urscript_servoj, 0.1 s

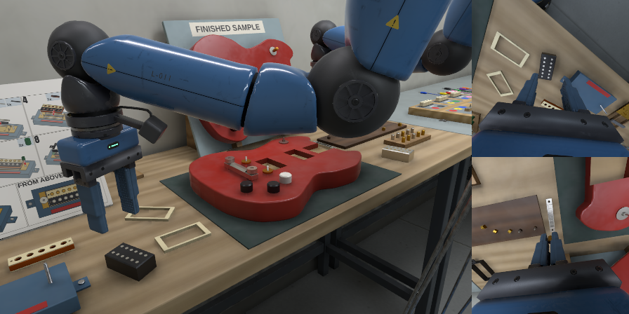R joints 5 16 88 0 -105 5, 532 -258 102, 0 0 -100, 17 99 0, 9. L joints 33 13 93 0 -106 -19, 446 450 103, 0 0 -100, -24 97 0, 48. Torso joints 805. Base. Camera 13 624 340, 67 -66 -35, -71 -70 -5
servoj([0.0922, 0.2834, 1.5445, -0.0020, -1.8270, 0.0795]) # right
rq_move(231) # right
servoj([0.5704, 0.2322, 1.6193, -0.0004, -1.8531, -0.3246]) # left
rq_move(125) # left
set_torso([0.805])
set_base([0.000, 0.000, 0.0000])

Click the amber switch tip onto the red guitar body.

servoj([-0.0218, 0.2924, 1.5306, 0.0037, -1.8211, 0.1940]) # right
rq_move(255) # right
set_base([0.000, 0.000, 0.0003])
